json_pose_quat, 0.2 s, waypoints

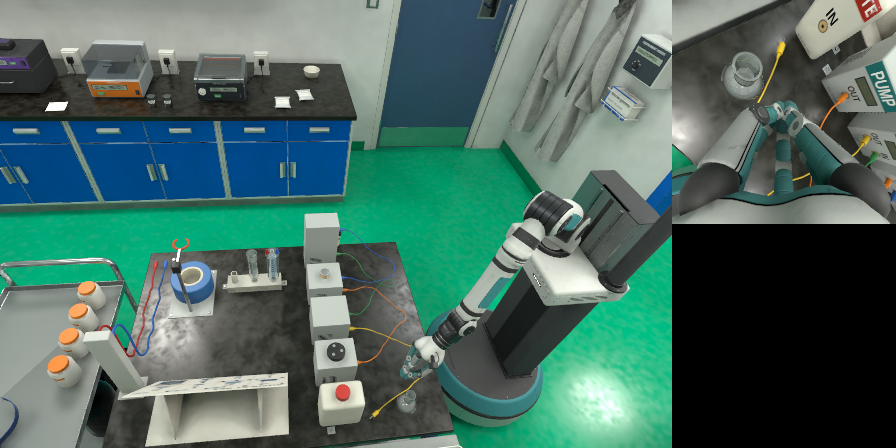R 640 330 96, 61 26 -75, 16 -97 -20, 3, tips 0 -9 148, 9 -2 151, 4 8 151, -8 8 149, -11 -3 149. Base. Camera 1031 849 1330, -14 -69 -71, -99 12 8
{"arm": {"position": [0.640, 0.330, 0.096], "rotation": [0.122, -0.933, -0.044, -0.334], "gripper": 0.003, "thumb": [0.000, -0.009, 0.148], "index": [0.009, -0.002, 0.151], "middle": [0.004, 0.008, 0.151], "ring": [-0.008, 0.008, 0.149], "little": [-0.011, -0.003, 0.149]}, "base": [0.000, 0.000, 0.000]}

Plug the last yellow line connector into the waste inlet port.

{"arm": {"position": [0.615, 0.330, 0.066], "rotation": [0.136, -0.933, -0.076, -0.326], "gripper": 0.000, "thumb": [0.000, -0.003, 0.144], "index": [-0.001, 0.002, 0.146], "middle": [-0.003, -0.002, 0.146], "ring": [-0.002, 0.001, 0.144], "little": [-0.002, 0.000, 0.144]}}
